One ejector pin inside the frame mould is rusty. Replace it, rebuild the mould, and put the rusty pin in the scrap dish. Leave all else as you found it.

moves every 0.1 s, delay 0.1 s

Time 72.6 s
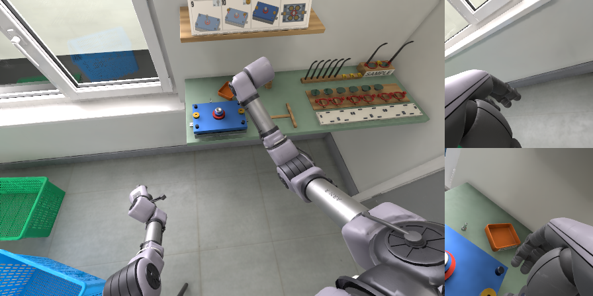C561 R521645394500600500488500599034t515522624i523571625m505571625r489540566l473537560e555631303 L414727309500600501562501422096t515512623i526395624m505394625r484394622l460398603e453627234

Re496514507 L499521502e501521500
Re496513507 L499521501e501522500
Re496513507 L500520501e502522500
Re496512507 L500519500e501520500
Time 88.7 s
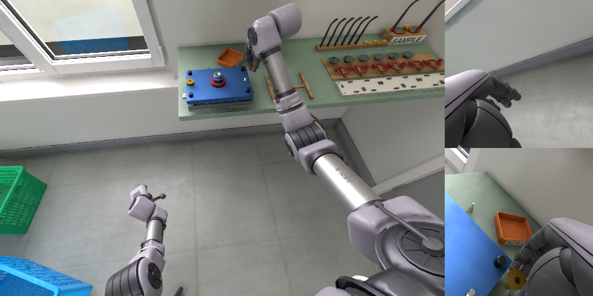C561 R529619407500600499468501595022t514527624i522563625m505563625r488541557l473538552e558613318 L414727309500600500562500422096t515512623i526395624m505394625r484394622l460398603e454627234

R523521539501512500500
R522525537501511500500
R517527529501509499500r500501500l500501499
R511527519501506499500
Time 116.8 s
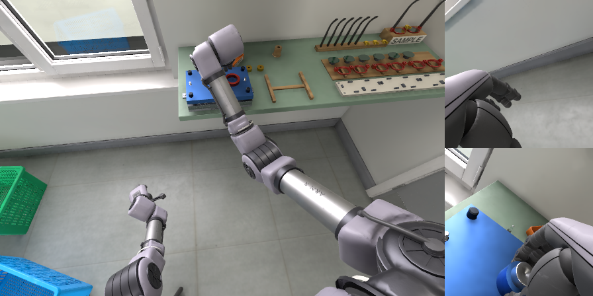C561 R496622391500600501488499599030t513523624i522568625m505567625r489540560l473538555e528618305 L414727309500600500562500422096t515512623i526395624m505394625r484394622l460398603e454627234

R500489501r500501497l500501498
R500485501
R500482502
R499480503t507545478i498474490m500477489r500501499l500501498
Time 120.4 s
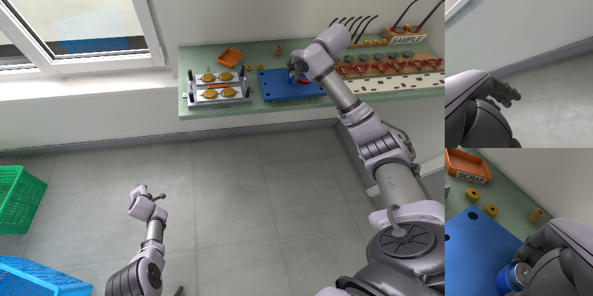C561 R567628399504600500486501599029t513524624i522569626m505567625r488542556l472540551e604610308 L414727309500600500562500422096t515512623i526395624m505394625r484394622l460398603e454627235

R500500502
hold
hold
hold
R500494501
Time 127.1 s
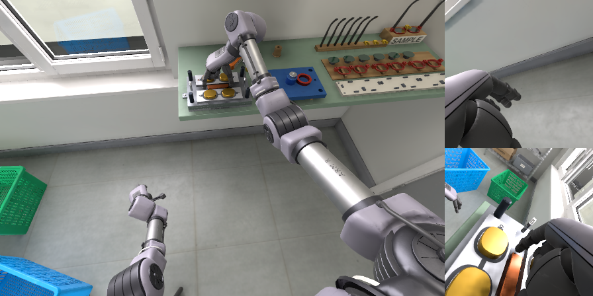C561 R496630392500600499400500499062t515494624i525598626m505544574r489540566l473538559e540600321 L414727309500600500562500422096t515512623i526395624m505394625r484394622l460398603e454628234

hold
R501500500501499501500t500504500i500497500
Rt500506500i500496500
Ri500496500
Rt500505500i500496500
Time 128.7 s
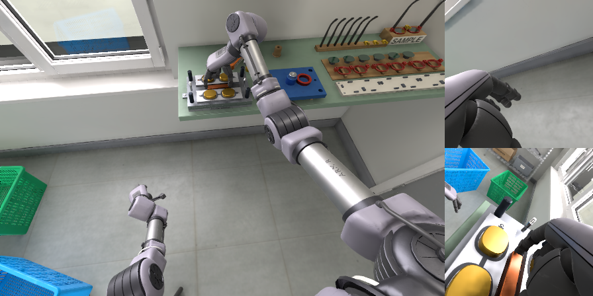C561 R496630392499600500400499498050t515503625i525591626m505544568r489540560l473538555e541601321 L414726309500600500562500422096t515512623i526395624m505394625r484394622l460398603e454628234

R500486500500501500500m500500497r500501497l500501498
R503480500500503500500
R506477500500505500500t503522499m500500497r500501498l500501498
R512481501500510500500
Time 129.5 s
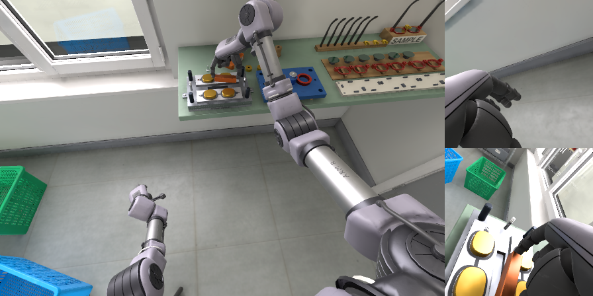C561 R505618392500600501403500523050t514503625i525591626m505544563r488543556l472539551e548605321 L414727309500600500562500422096t515512623i526395624m505394625r484394622l460398603e454627234

R520493500500517500500
R520494500500518500500
R520496500500517500500
R521497500500517500500
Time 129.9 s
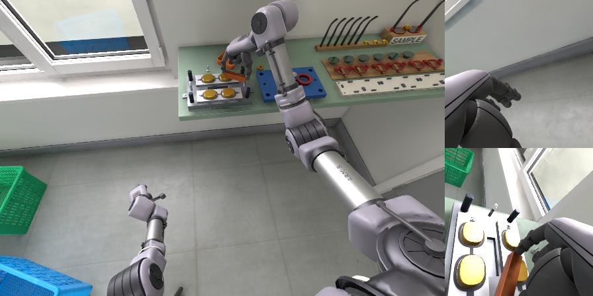C561 R513616392500600500413500549051t515503625i525591626m505545562r488543556l472540551e557611319 L414726309500600500562500422096t515512623i526395624m505394625r484394622l460398603e454627234

R521497500500517500500
R521497500500518500500
R520498500500518500500
R520499500500517500500
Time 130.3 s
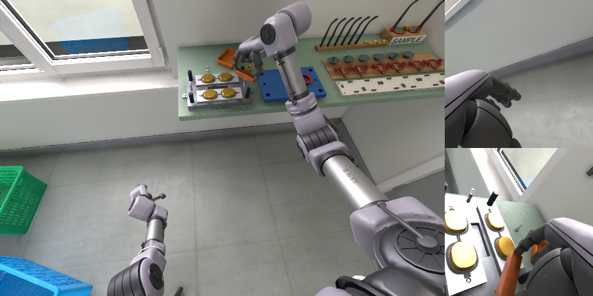C561 R523615392500600501429499570051t515503625i525591626m505545562r488543556l472540551e566615317 L414726309500600500562500422096t515512623i526395624m505394625r484394622l460398603e454627234

R521500500500517500500
R521501500499517500500
R520502500499517500500
R520503500500517500500
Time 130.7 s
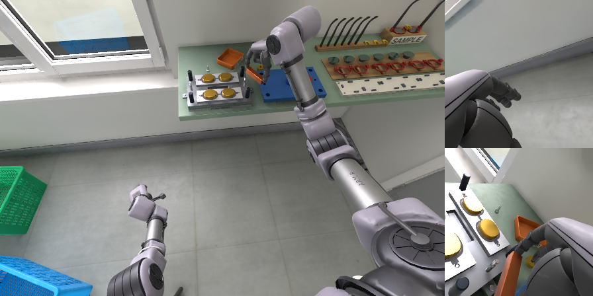C561 R532615392499600500450500587051t515503625i525591626m505545562r488543556l472540551e574617315 L414726309500600500562500422096t515512623i526395624m505394625r484394622l460398603e454627234

R520504500500517500500
R521507500500518500500
R521511500500517499500
R517516500500514499500
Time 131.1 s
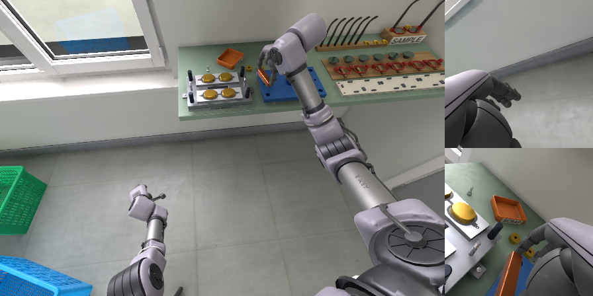C561 R541618392499600500475499597051t515503625i525591626m505545562r488543556l472540551e580619312 L414726309500600500562500422096t515512623i526395624m505394625r484394622l460398603e454627234

R512521500500511500500
R507519500500506500500
R503514500500502500500
R500507501
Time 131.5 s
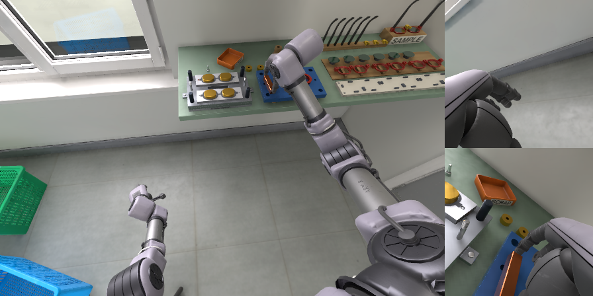C561 R546626392500600500488500599051t515503625i525591626m505545562r488543556l472540551e585622308 L414726309500600500562500422096t515512623i526395624m505394625r484394622l460398603e454627234

hold
R500502500
hold
R500499500
hold
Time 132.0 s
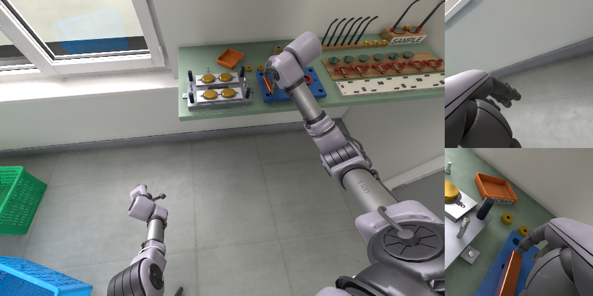C561 R546627392499600501488499599051t515502625i525591626m505545562r488543556l472540551e585622308 L413726309500600500562500422096t515512623i526395624m505394625r484394622l460398603e454628234

R500500500
hold
R500499500
hold
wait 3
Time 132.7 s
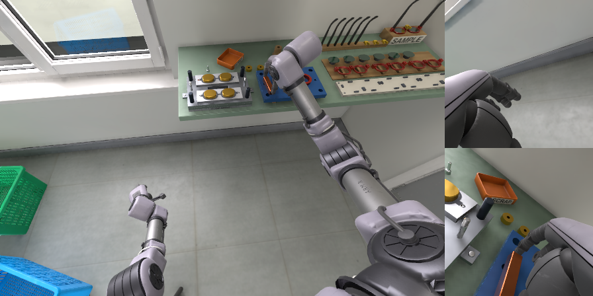C561 R546627392500600500488500599051t515502625i525591626m505545562r488543556l472540551e584622308 L414726309500600500562500422096t515512623i526395624m505394625r484394622l460398603e454628234

R500501500t501511500i499489500
R500502500500501500500t501500500i500499500
R501502500t500499500i500501500
R501502500500500500500
R501502499500499500500t499500500i500501500
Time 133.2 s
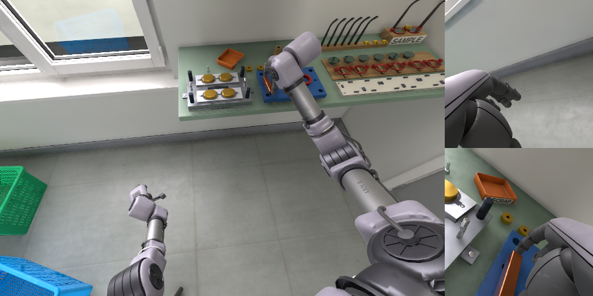C561 R546627392499600500489500599054t516500624i525593626m505545562r488543556l472540551e584623308 L413726309500600500562500422096t515512623i526395624m505394625r484394622l460398603e454628234

R500500499t500499500
R500496500t500495500i501504500m500500501
R500492500t500494500i501506500m500499505r500498504l500499504
R500490500m500498507r500497506l501498505
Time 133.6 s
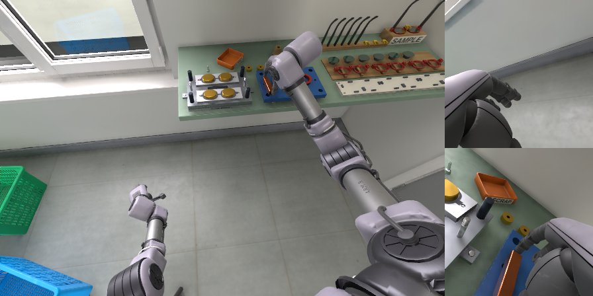C561 R546627392500600500488500599058t515497624i525596626m505545563r488543556l472540551e585622308 L414726309500600500562500422096t515512623i526395624m505394625r484394622l460398603e454628234

R500491500i500501500m500498508r500497507l501498507
Rm500500506r500499506
Rm500501505r500500504l500500503
R500500500m500501503
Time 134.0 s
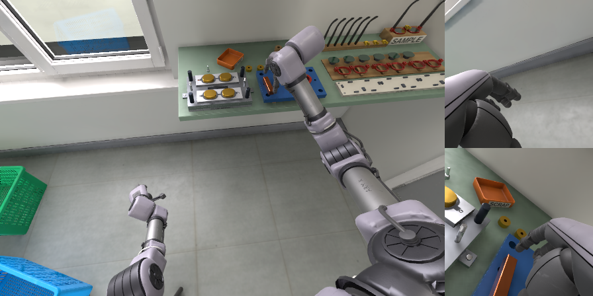C561 R546624392499600501488499599062t515494624i525598626m505543572r489540564l473537558e584621309 L414726309500600500562500422096t515512623i526395624m505394625r484394622l460398603e454628234

Rl500500501
hold
Rt500499500i500501500m500500504
Rt500497500i500504500m500504522
Rt500495499i501506499m500525543
Rt500495499i501506499m500548545
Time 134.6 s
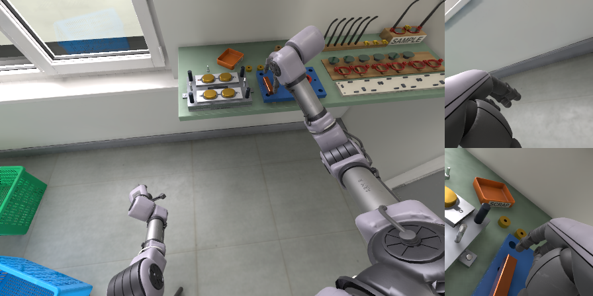C561 R546624392499600500488499599064t515493624i525600626m505543580r489540565l473537559e584621309 L414726309500600500562500422096t515512623i526395624m505394625r484394622l460398603e454628234

Rm500558529
Rm500538509r500500501
Rm500521501
hold
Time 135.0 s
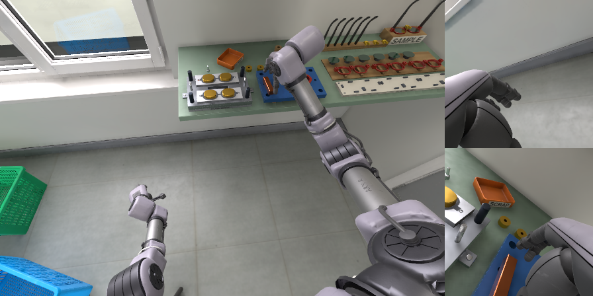C561 R546624392499600500488499599096t515488623i526604625m505599626r489540566l473537559e584621309 L414726309500600500562500422096t515512623i526395624m505394625r484394622l460398603e454628234

R499499500t500501500i500498500m500497500
R496493501t500505501i500495500m500491499
R491487502t500508501i499492500m500489499
R478485505500500499500t500510501i499492499m500490500
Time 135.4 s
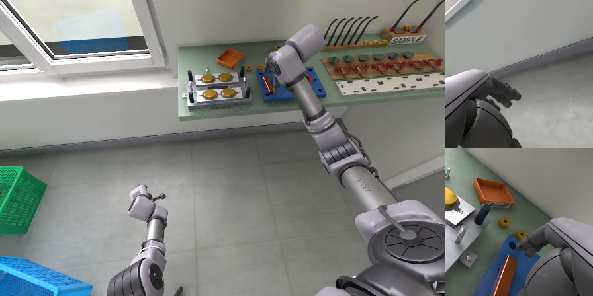C561 R545622392499600500488500599096t515490623i525601626m505600625r489540566l473537559e583621310 L414727309500600500562500422096t515512623i526395624m505394625r484394622l460398603e454628234

R465487507501500498500t500511500i499491499m500490500
R456491508t500511500i500495500m500494500
R453496508501500499500t500505500i499494500m500495500
R452500509501500498500t500505500i500495500m500497500
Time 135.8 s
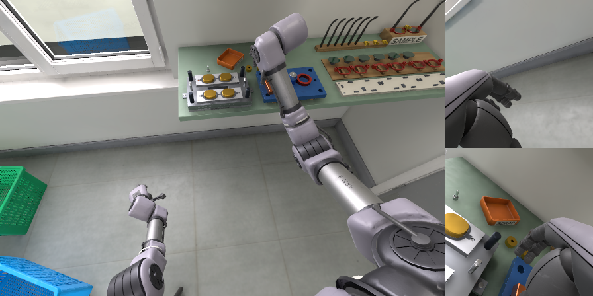C561 R532617395501600501488499599072t515503624i524590625m505589625r489540566l473537559e561620313 L413726309500600500562500422096t515512623i526395624m505394625r484394622l460398603e455628234

R454503509501500498500t500505500i500496500r500500499
R454507508501500498500t501516499i499493500m500493499r500500497l500500498
R455510508502500498500t500502500i500499500m500499500r500500499l500500501
R457513508t500498500r500500501l500500501
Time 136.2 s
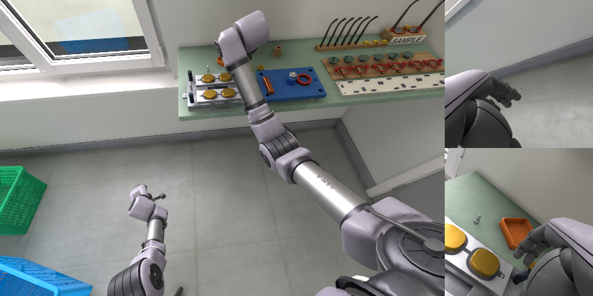C561 R511618399503600502488499599060t515510624i524585625m505585625r489540565l473537559e538616312 L414726309500600500562500422096t515512623i526395624m505394625r484394622l460398603e454628234

R463516507m500503501l500500501
R477520505501500500500
R490522502
R497519500
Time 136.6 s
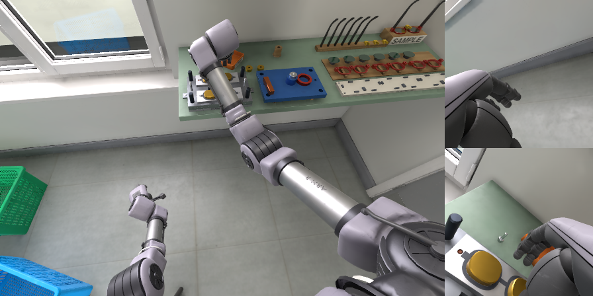C561 R495625402505600503488497599061t515509624i524585625m505585625r489540566l473537560e526612309 L413726309500600500562500422096t515512623i526395624m505394625r484394622l460398603e455628234

R500513500
R500507501
hold
Ri500501500
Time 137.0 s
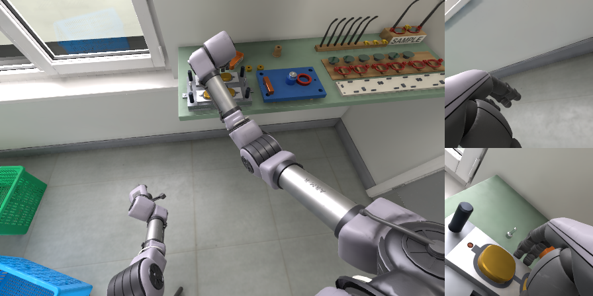C561 R494631402505600504488497599062t515508624i524584625m505585625r489540566l473537560e526614308 L414726309500600500562500422096t515512623i526395624m505394625r484394622l460398603e454628234

hold
Rt500502500i500498500m500498500
R500500500i499494500m500495500
Rt500501500i499491500m500491500
R500500499i499489500
Rt500510500i500496500m500496499
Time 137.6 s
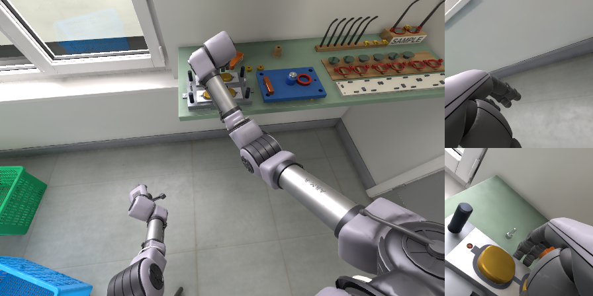C561 R494631402505600504488497599060t515508624i524581625m505583626r489540566l473537560e526614308 L414726309500600500562500422096t515512623i526395624m505394625r484394622l460398603e454628234

Rt502529496i499488498m500488496r500500497l500500498
Rt504546488i498479496m500479493
Rt505548484i498475494m500475492r500500497l500500497
Rr500500497
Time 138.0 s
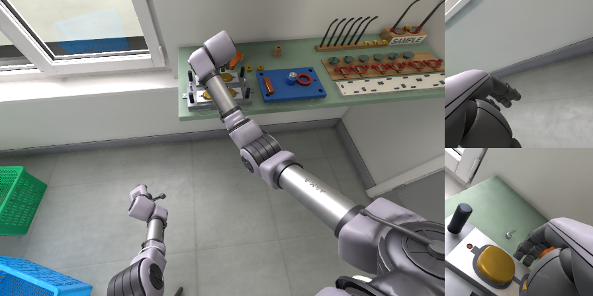C561 R494631402505600504488497599054t515514624i524581625m505584626r489540564l473537558e526614308 L414726309500600500562500422096t515512623i526395624m505394625r484394622l460398603e454628234

Rr500500497l500500498
Rl500500498
Rr500500497l500500498
hold
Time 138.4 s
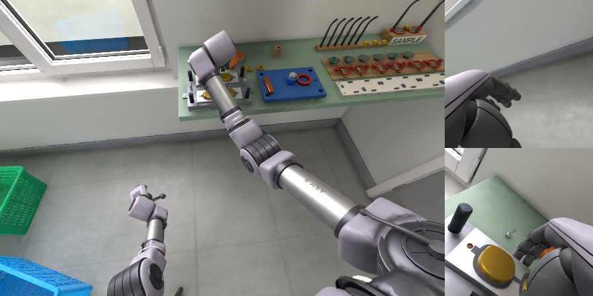C561 R494631402505600504488497599053t515515624i524582625m505584626r489540561l473537555e526614308 L414726309500600500562500422096t515512623i526395624m505394625r484394622l460398603e454628234

Rr500501497l500501498
R500498499
R500495499
R500492500r500501498l500501498
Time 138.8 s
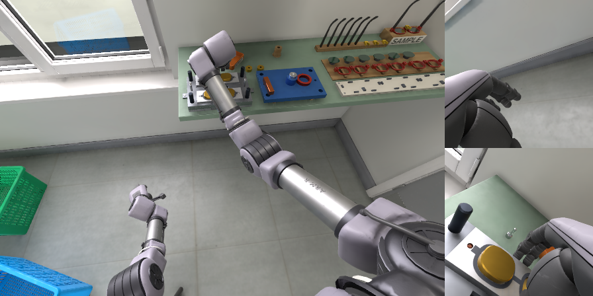C561 R494630402505600503488497599053t515515624i524582625m505584626r488541558l473538553e526614308 L414726309500600500562500422096t515512623i526395624m505394625r484394622l460398603e454628234

R500489500
R500485500
R500479501
R501468502m500478493r500501500l500501499
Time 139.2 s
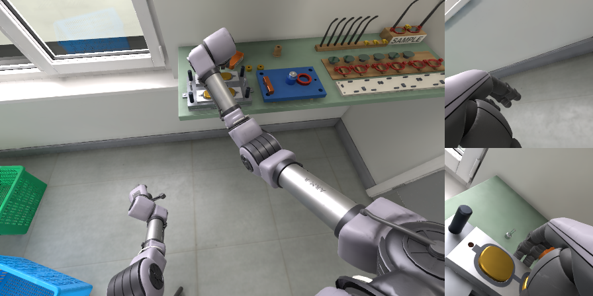C561 R494628401505600503488498599050t515517624i524581625m505581625r488542556l472539551e526613308 L414726309500600500562500422096t515512623i526395624m505394625r484394622l460398603e454627234

R504459503501500500500
R516459505
R531462507
R543472509
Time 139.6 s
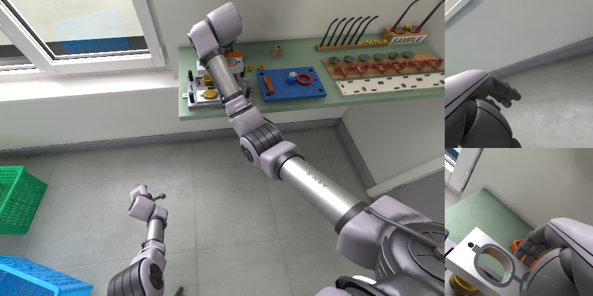C561 R499612403505600504488496599050t515516624i524581625m505581625r488543556l472540551e526607312 L413726309500600500562500422096t515512623i526395624m505394625r484394622l460398603e455628234

R549483511
R552493511
R553499511
R552507510
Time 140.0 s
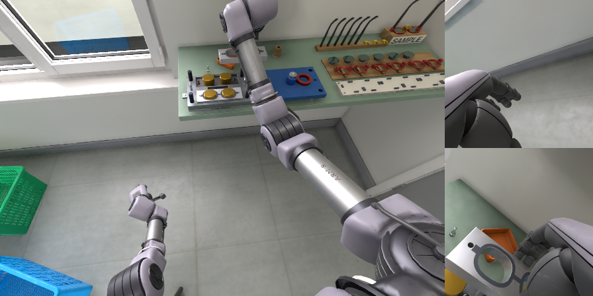C561 R521606407505600504488497599050t515516624i524581625m505581625r488543556l472540551e539606318 L414726309500600500562500422096t515512623i526395624m505394625r484394622l460398603e454628234

R551513510500501500500
R547520510
R543526509
R532533507
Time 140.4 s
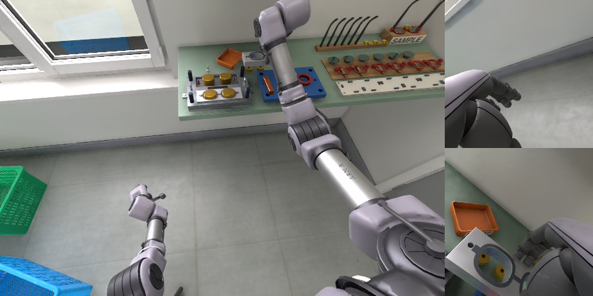C561 R543614412505600504489497599050t515516624i524581625m505581625r488543556l472540551e559609320 L414726309500600500562500422096t515512623i526395624m505394625r484394622l460398603e454628234

R519534504t505544484i498475495m500479494
R508526501
R502517501
R500507501
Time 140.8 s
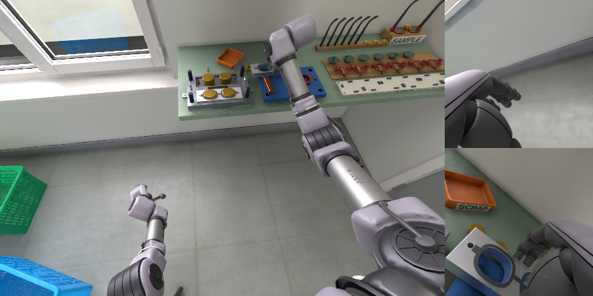C561 R550627413505600504489497599050t514516624i524581625m505581625r488543556l472540551e570614317 L414727309500600500562500422096t515512623i526395624m505394625r484394622l460398603e454627234

hold
hold
hold
R500499500500500500500
hold
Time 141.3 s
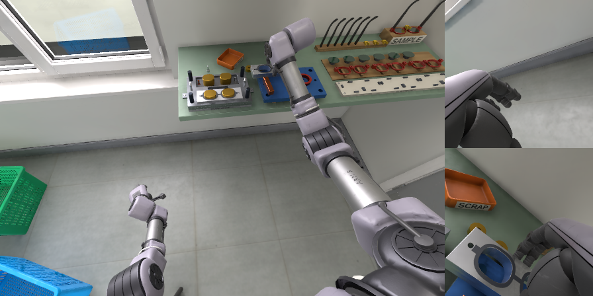C561 R550627413505600504489496599050t514516624i524581625m505581625r488543556l472540551e570615316 L414727309500600500562500422096t515512623i526395624m505394625r484394622l460398603e454628234

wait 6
Rt505543485i498476495m500481495
R500501500t502522496i499488499m500490499
R499503500499501500500t500499500i500500501m500499500
Ri500501500m500501500
hold
R500502499500499500500t500501500i500501500m500501500
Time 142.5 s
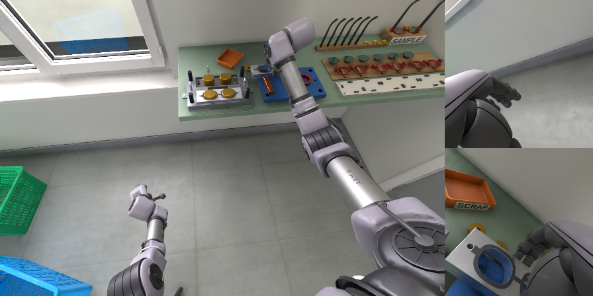C561 R550628413505600504490497599053t514513624i524582626m505582625r488543556l472540551e570615316 L414726310500600500562500422096t515512623i526395624m505394625r484394622l460398603e454628234

R500500499t501500500i500502500m500501500
R500494500t501496500i500505500m500505500r500500501l500500501
R500487500t501490500i501508500m500510500r500499505l500499504
R500481500t501491500l500499505
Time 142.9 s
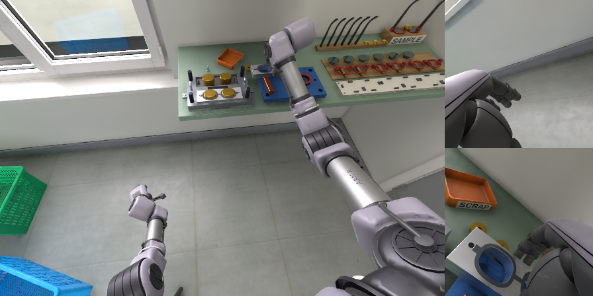C561 R550627413505600504489497599057t514513624i524584625m505584625r488543556l472540551e570615317 L414727309500600500562500422096t515512623i526395624m505394625r484394622l460398603e454628234

R500479500t500495500i500503500m500504500r500499505
R500481500m500499500r500499505l500499504
R500485500t500501500i500498500m500497500r500499505l500499504
R500492500i500497500m500497500r500499504
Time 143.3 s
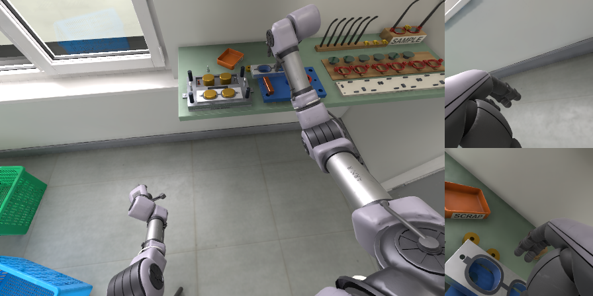C561 R550619413505600504489497599071t515505624i524590626m505592625r488541562l473539556e568611319 L414726309500600500562500422096t515512623i526395624m505394625r484394622l460398603e454628234

Rt500501500m500497500l500499502
hold
hold
Rm500499500
Rt500499500i500502500m500494499
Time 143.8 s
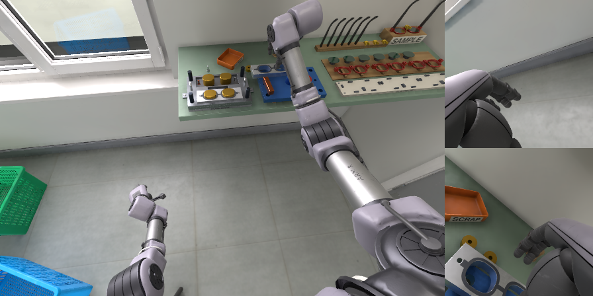C561 R550617413505600504489497599067t515506624i524588626m505588625r489540566l473537559e568610319 L414726309500600500562500422096t515512623i526395624m505394625r484394622l460398603e454628234

Rt500493501i501508501m500478490
Rt500486500i501514500m500460469
Rt500484499i501514499m500463460
Ri501509498m500478461
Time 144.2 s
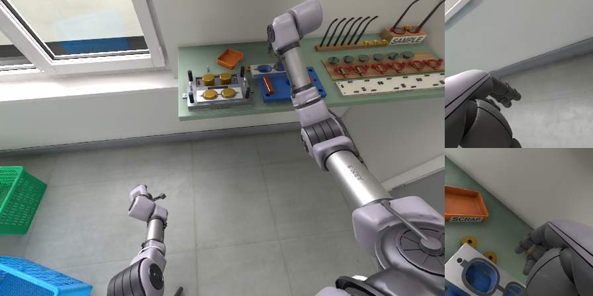C561 R550617413505600504489497599067t515496625i525599626m505556606r489540566l473537559e568610319 L414726309500600500562500422096t515512623i526395624m505394625r484394622l460398603e454628234

hold
Rm500499490
Rm500500496
hold
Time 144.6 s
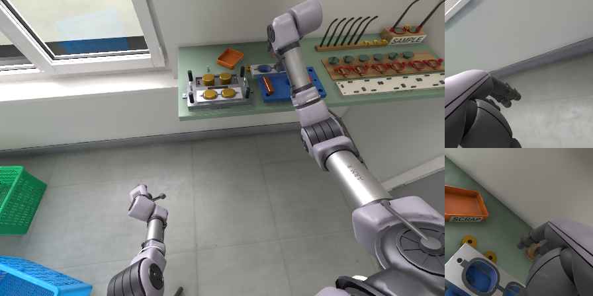C561 R550617413505600504489497599071t515488623i526605624m505543575r489540566l473537559e568610319 L414726309500600500562500422096t515512623i526395624m505394625r484394622l460398603e454628234

B502503506
B506509521
B511517538
B515523551
B516524555
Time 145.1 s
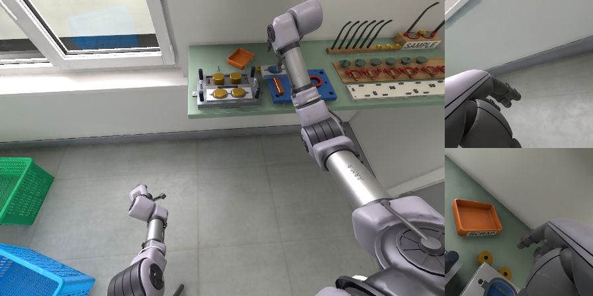C561 R550616413505600504489497599071t515488623i526605624m505543574r489540566l473537559e567610319 L414727310500600500562500422096t515512623i526395624m505394625r484394622l460398603e454628234

B515521550
R504500500 B511515536
B505507516
hold
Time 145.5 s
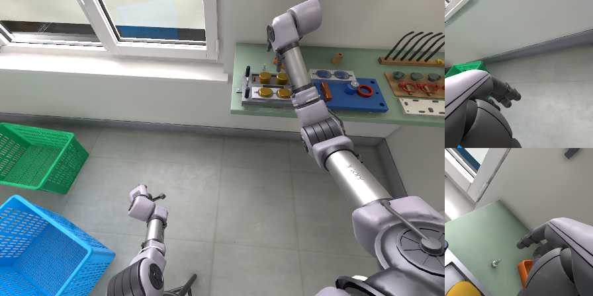C561 R550617413505600504489497599071t515488623i526605624m505543574r489540566l473537559e568610319 L413726309500600500562500422096t515512623i526395624m505394625r484394622l460398603e455628234

hold
hold
hold
hold
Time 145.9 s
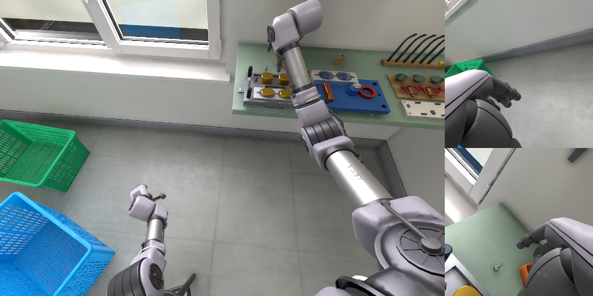C561 R550617413505600504489497599071t515488623i526605624m505543574r489540566l473537559e568610319 L414727309500600500562500422096t515512623i526395624m505394625r484394622l460398603e454628234

hold
hold
hold
hold
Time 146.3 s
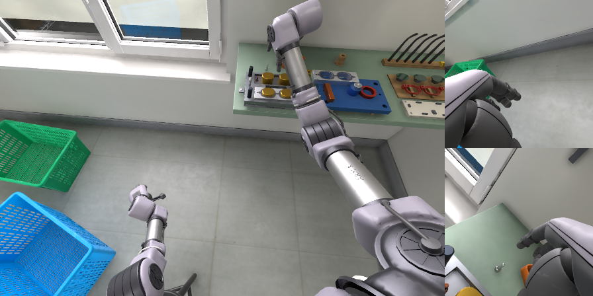C561 R550617413505600504489497599071t515488623i526605624m505543574r489540566l473537559e568610319 L414727309500600500562500422096t515512623i526395624m505394625r484394622l460398603e454628234

R498500499t500505501i499497501
R497500498500501500500t500508501i499491501
R495501497500502500500t500511501i499488501
R493502496499503500500t500511500i499488500
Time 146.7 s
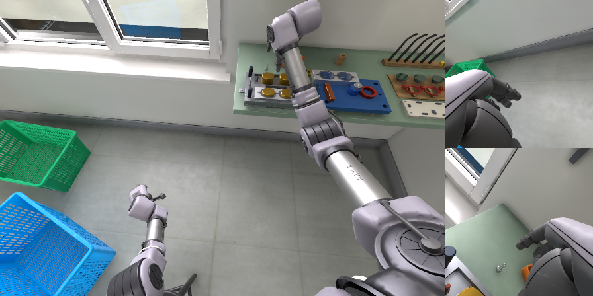C561 R549617413505600504490497599065t515492624i526601625m505543574r489540566l473537559e568611319 L414726309500600500562500422096t515512623i526395624m505394625r484394622l460398603e454628234

R492503495499504500500t500511495i499489495
R491504495499504499500t500511490i499490490
R489506494499504499500t500511486i499490487
R487507493499505500500t500511488i499491489
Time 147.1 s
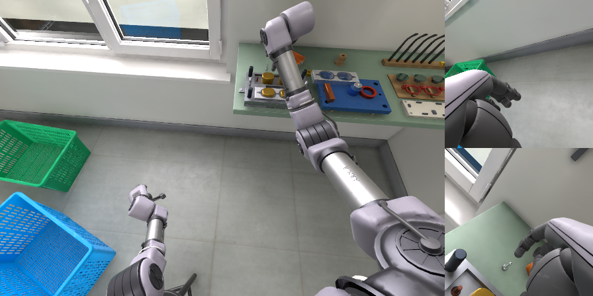C561 R546618411505600502495498600042t515507620i524585621m505543574r489540566l473537559e564612318 L414726309500600500562500422096t515512623i526395624m505394625r484394622l460398603e454628234

R487508492499506500500t500511493i499490493
R487509492499505499500t500511497i499490497
R488510494499505499500t500510499i499490499
R490510495500504499500t500510500
